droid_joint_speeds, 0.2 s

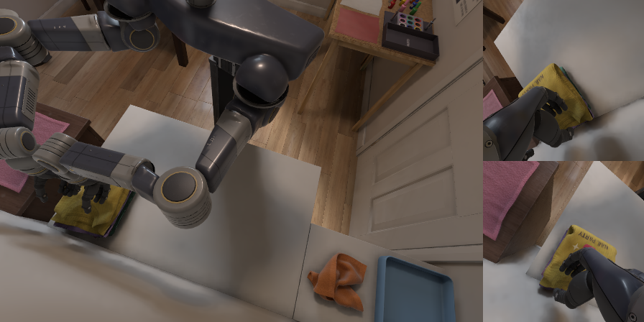R joints 31 91 -93 80 87 -83 -142, 576 -150 934, 68 12 -72, -70 -16 -69, 36, tips 15 22 124, 21 72 125, 4 72 125, -12 73 121, -27 75 109. L joints 3 97 -100 74 92 -75 -87, 526 -32 936, 68 16 -71, 64 34 69, 36, tips 15 -22 124, 21 -72 125, 4 -72 125, -13 -73 122, -28 -74 109. Torso joints 549. Base. Camera 420 368 1615, -37 -19 -91, -59 80 7

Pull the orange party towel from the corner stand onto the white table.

[0.38, 0.06, 0.05, 0.66, 0.06, -0.12, 0.47, 0.62, -0.001, -0.005, 0.000, 0.000, 0.000, 0.000, 0.000, 0.006, 0.000, 0.000, 0.000, 0.000, 0.000, 0.006, 0.000, 0.11, 0.07, 0.08, 0.33, 0.18, -0.11, 0.58, 0.62, 0.000, 0.000, 0.000, 0.000, -0.005, 0.000, 0.000, 0.000, 0.000, 0.000, -0.005, 0.000, 0.000, -0.005, 0.000, 0.002, 0.000, 0.000, 0.00]
